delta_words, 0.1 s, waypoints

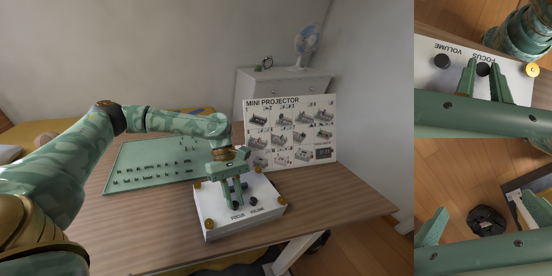R 528 303 -109, 0 100 0, -100 0 3, 110. L 77 386 238, 22 76 -62, -94 0 -34, 21. Base. Head 36 35. Camera 1284, 0 58 82, 100 0 0

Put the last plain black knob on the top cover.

R up 1 L down 5 ccw 4 close 21 B500500500 E499501
